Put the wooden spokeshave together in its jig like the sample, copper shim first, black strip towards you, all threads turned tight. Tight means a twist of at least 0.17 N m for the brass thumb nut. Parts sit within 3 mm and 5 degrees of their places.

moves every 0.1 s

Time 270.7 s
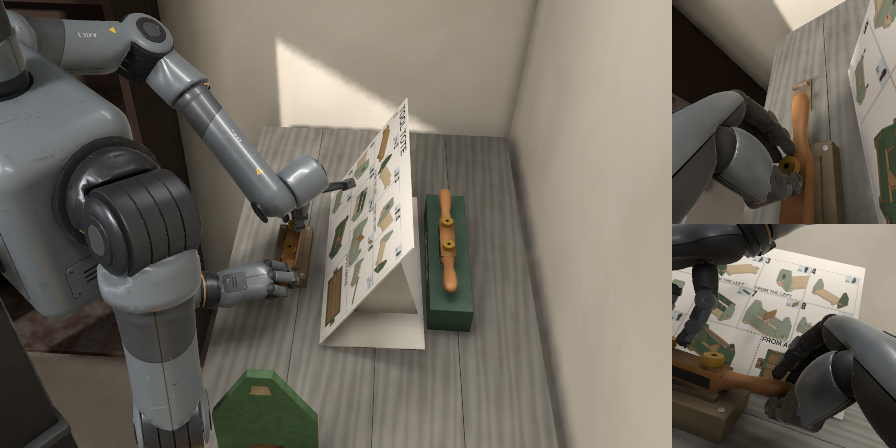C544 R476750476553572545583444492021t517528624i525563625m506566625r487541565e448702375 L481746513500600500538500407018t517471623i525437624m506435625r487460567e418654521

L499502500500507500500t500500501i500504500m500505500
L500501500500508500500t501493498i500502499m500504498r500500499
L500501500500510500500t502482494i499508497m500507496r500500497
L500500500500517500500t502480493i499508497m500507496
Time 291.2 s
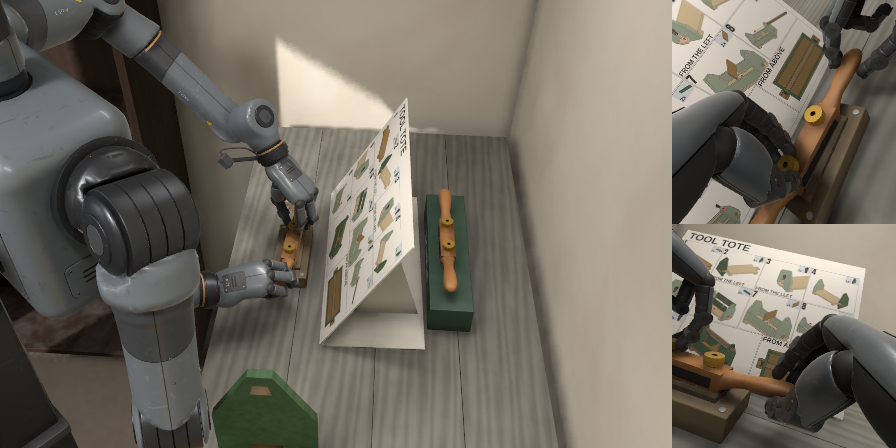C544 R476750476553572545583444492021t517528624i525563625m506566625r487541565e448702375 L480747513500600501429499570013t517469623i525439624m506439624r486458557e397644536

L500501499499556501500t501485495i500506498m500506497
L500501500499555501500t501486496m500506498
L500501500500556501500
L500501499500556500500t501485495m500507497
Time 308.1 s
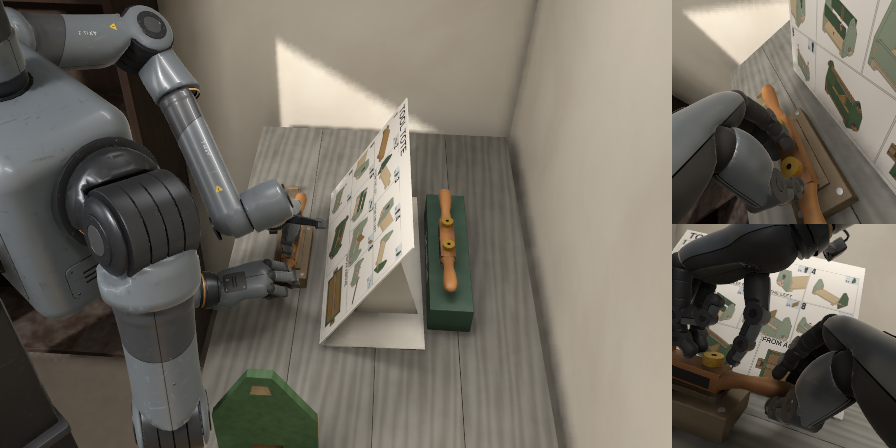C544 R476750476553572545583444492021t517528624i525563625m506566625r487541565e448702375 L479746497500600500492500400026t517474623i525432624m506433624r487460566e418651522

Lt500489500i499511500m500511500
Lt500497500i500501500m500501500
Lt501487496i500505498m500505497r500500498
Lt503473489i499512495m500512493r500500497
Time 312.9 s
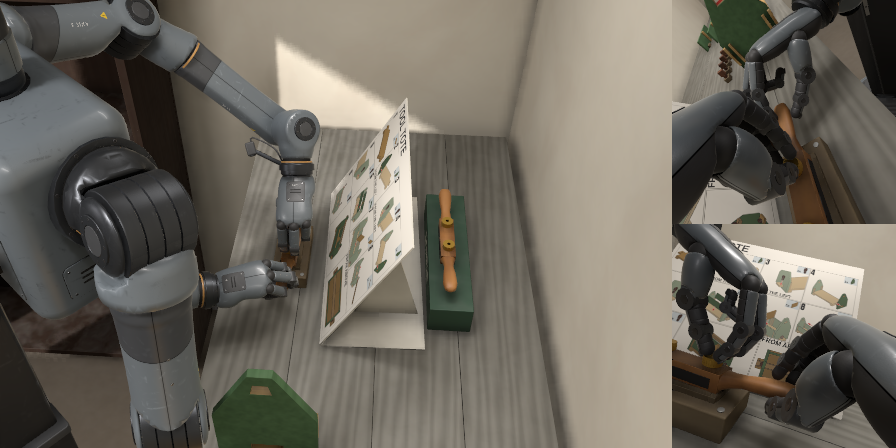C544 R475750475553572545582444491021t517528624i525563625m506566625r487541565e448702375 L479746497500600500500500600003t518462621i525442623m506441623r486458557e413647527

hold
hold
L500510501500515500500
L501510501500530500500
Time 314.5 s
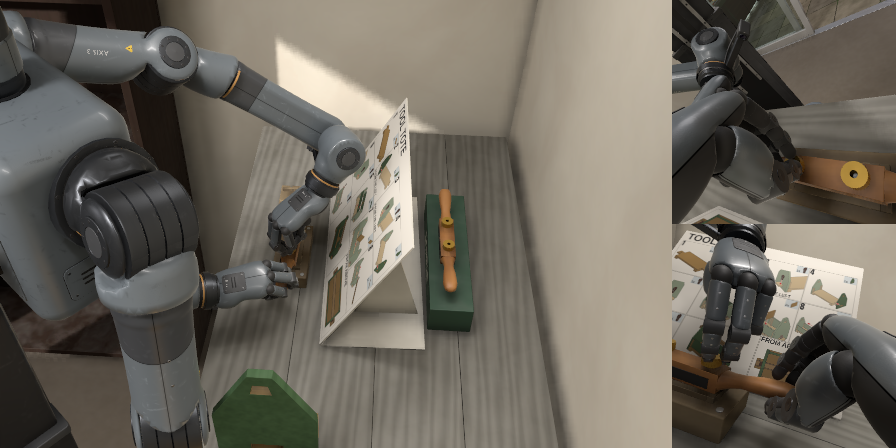C544 R476750475553572545582444491021t517528624i525563625m506566625r487541565e448702375 L479746497499600500584501553002t522461621i525441623m506443623r486458557e431652506

L499510502500504499500
hold
hold
L500505501t499479491i499511497m500510495
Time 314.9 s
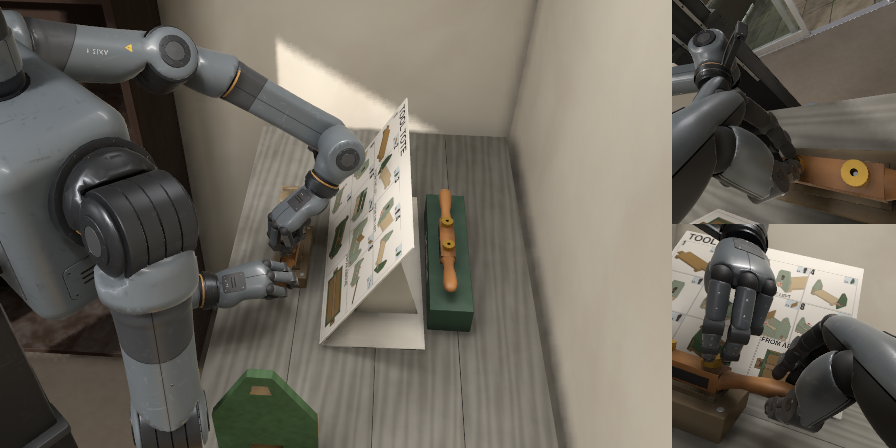C544 R475750475553572545582444491021t517528624i525563625m506566625r487541565e448702375 L479746497500600500585500553002t522461621i525441623m506443623r486458557e431651506

Rt500501500m500499500 L500500500t497488495i500505499m500503497r500500502
Rt500499500i500501500m500501500 L500499500t495506501i501493501m500491500r500502506
Rt500498500i500502500m500502500 L500498500t495520502i501485501m500484501r500501506
Rt500498500i500503500m500503500 L500491500500501500500t496523503i502483502m500482502r500501506
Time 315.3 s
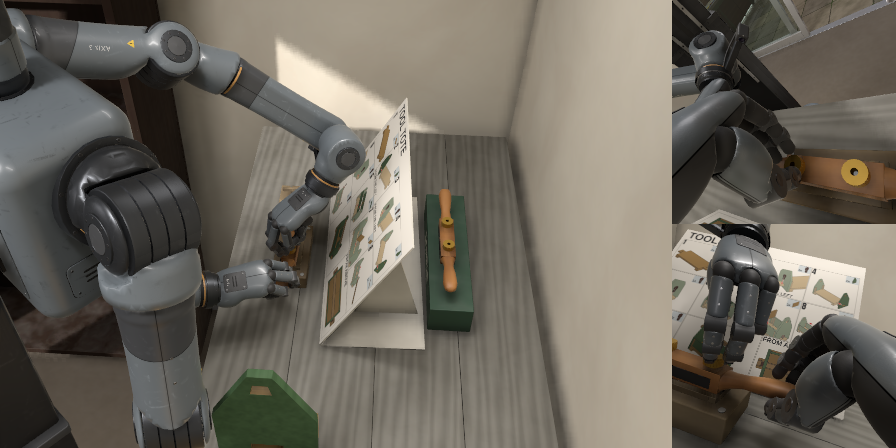C544 R476750476553572545583444492023t517526624i525565625m506567625r487541565e448702375 L479745497500600500585500552023t518471623i526431624m506432624r487459562e431650507

Rt500497500i500503500m500503500 L500482500t498519502i501489501m500489501r500501505
Rt500494500i501508500m500507500r500500501 L499476502t499506500i500496500
Rt500490500i501512500m500510500 L497475506500500498500
Rm500508500r500500501 L494473516501500495500t500499500
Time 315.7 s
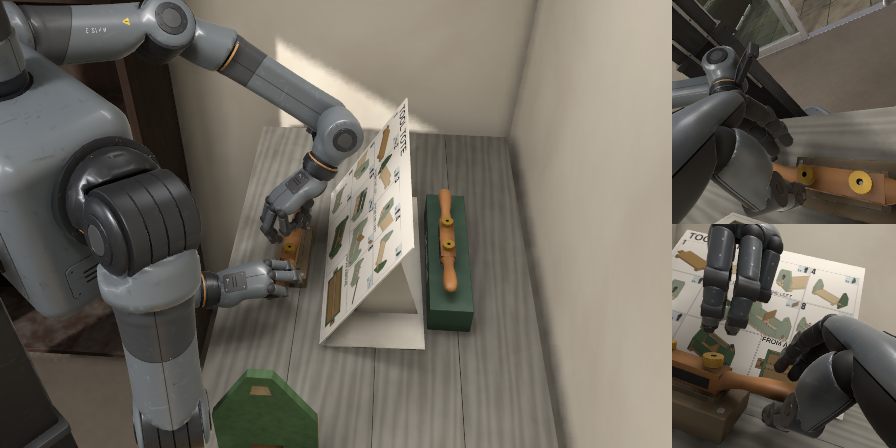C544 R476750476553572545583444491040t517519624i526575625m506576625r487541566e448702375 L479735498502600501586498551041t516482623i526425624m506424624r487460566e430641513

R499499499 L491471524503500492500
R494493495r500500501 L489474526503500492500
R489486491 L488481522502500493500
R486481488 L489492510502500493500
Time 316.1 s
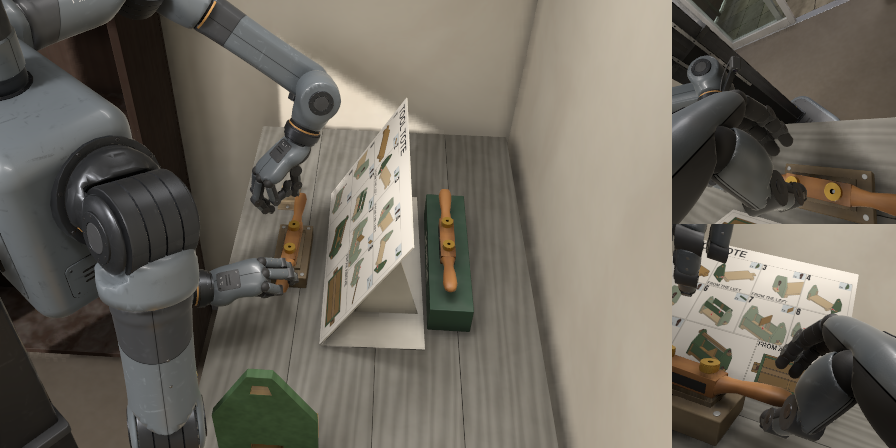C544 R473746473553572545583444492046t517515624i526578625m506578625r487541567e447701372 L475725509514599505585485551041t516482624i526425624m506424624r487460566e421627524

R485477486500500501500 L491500497502500493500
R485469485500499503500 L494501481502500492500
R486463484500499505500 L497495471502500490500
R491469481 L497483471503500488500
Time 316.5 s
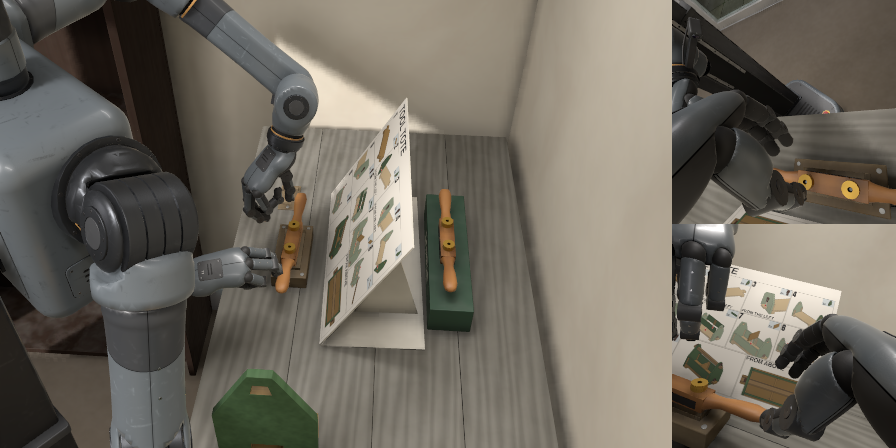C544 R466733467549575545586449493047t517515624i526578625m506578625r487541567e444698363 L473724500528596509582472550041t516482624i526425624m506424624r487460566e417621528

R495477481500500499500 L495473476503500488500
R495482485500501496500 L495474485502500490500
R494486490500501495500 L496481493501500493500
R496492495 L498490499
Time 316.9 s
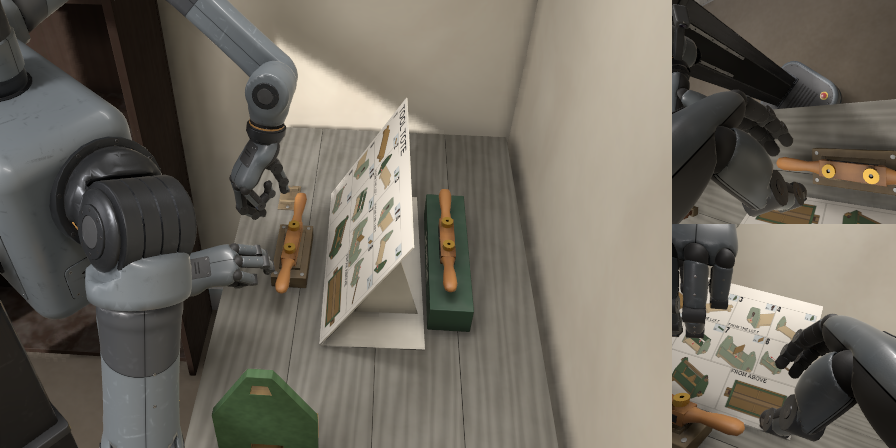C544 R464725461553572545583444492047t517515624i526578625m506578625r487541567e444696357 L472713495541591512577459549041t516482624i526425624m506424624r487460566e411611530

hold
hold
hold
hold
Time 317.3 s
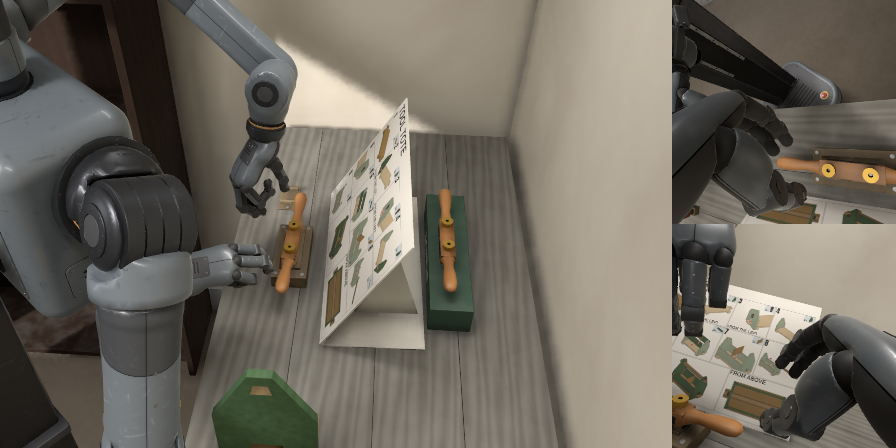C544 R464725461553572545583444492047t517515624i526578625m506578625r487541567e443695357 L472713495540591512577460549041t516482624i526425624m506424624r487460566e411610530

hold
hold
L500500500
hold
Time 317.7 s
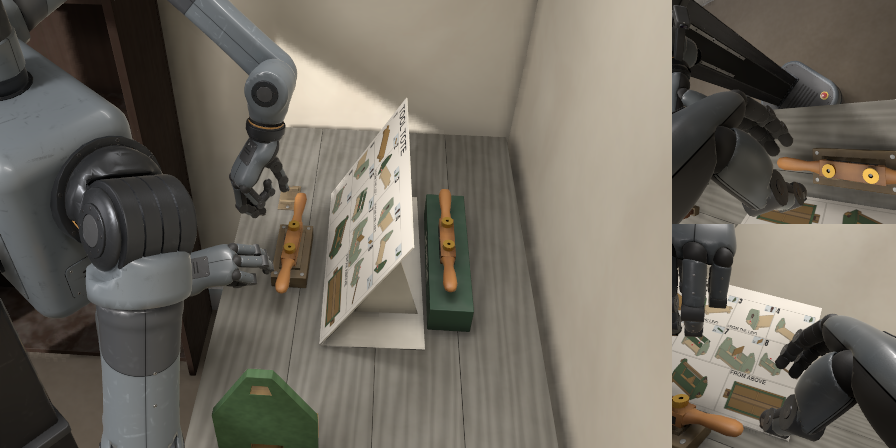C544 R464725461553572545583444492047t517515624i526578625m506578625r487541567e443695357 L472713495540591512577460549041t516482624i526425624m506424624r487460566e411610530

hold
hold
hold
hold
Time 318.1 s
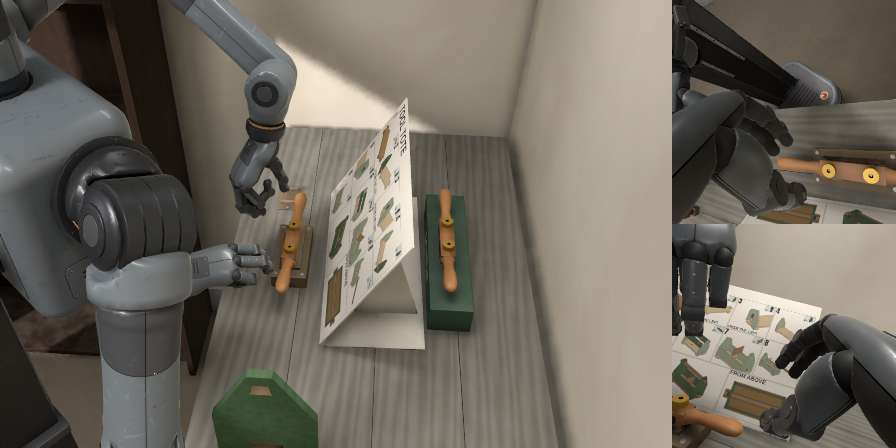C544 R464725461553572545583444492047t517515624i526578625m506578625r487541567e443695357 L472713495540591512577460549041t516482624i526425624m506424624r487460566e411610530

done
